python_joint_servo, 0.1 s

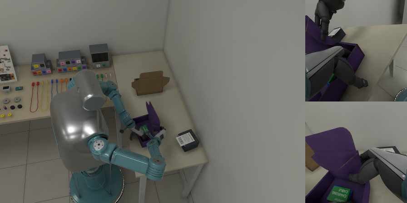R joints 101 48 -134 116 146 25 8, 480 -91 933, 3 82 -57, 100 -4 0, 27, tips 14 26 124, 21 68 125, 4 69 125. L joints 56 19 -89 112 22 -67 66, 352 -60 821, -12 -12 -99, -83 56 3, 74, tips 15 -2 124, 21 -92 126, 4 -90 125. Torso joints 315. Base. Camera -21 -885 2387, 31 55 -78, 90 -42 6
right.servo_j([1.762, 0.842, -2.340, 2.020, 2.545, 0.439, 0.147])
right.gripper.move(0.027)
right.move_thumb(0.014, 0.026, 0.124)
right.move_index(0.021, 0.068, 0.125)
right.move_middle(0.004, 0.069, 0.125)
left.servo_j([0.972, 0.338, -1.557, 1.960, 0.392, -1.175, 1.151])
left.gripper.move(0.074)
left.move_thumb(0.015, -0.002, 0.124)
left.move_index(0.021, -0.092, 0.126)
left.move_middle(0.004, -0.090, 0.125)
torso.move(0.315)
base.move(0.000, 0.000, 0.000)

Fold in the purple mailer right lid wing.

right.servo_j([1.761, 0.816, -2.334, 2.005, 2.562, 0.444, 0.150])
right.gripper.move(0.002)
right.move_thumb(0.017, 0.044, 0.119)
right.move_index(0.021, 0.056, 0.122)
right.move_middle(0.004, 0.065, 0.123)
left.servo_j([0.973, 0.331, -1.561, 1.923, 0.436, -1.162, 1.134])
left.gripper.move(0.082)
left.move_thumb(0.015, -0.001, 0.124)
left.move_index(0.021, -0.092, 0.125)
left.move_middle(0.004, -0.105, 0.126)
